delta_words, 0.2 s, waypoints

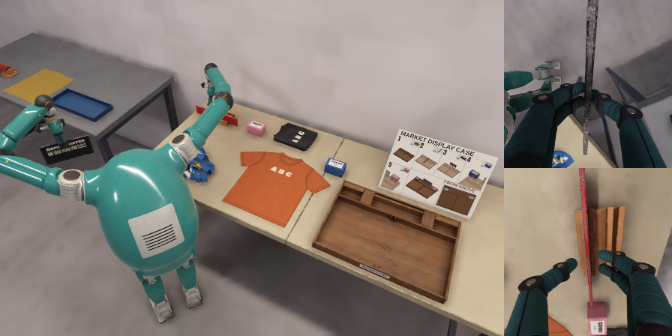R -227 1269 1776, 1 100 0, 49 0 87, 31, tips 0 -25 145, 12 23 147, -12 23 147. L -903 1157 1324, 0 100 0, -47 0 88, 2, tips 0 9 146, 12 -10 146, -12 -10 146. Base. Camera 2176, -1 71 71, 100 1 0

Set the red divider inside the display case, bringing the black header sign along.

R down 63 near 1 tipaway 0 close 2t500501500i500499500m500499500 L right 0 tipaway 0 close 2t500478489i500520489m500520489 B500500500
